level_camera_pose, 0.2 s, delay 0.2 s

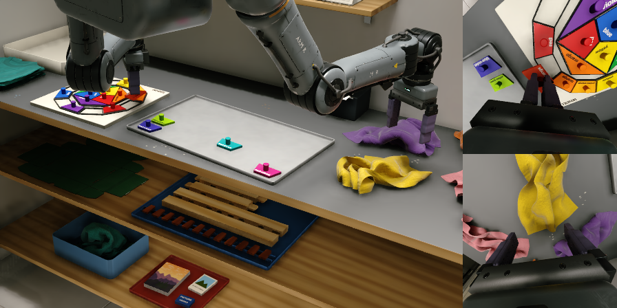R 434 644 1376, 0 100 0, -54 0 84, 94. L -272 696 1738, 0 100 0, -28 0 96, 13. Base. Camera 768, 1 46 89, 100 -2 0
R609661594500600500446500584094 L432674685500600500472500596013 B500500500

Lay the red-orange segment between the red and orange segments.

L427676689500600500482500598000
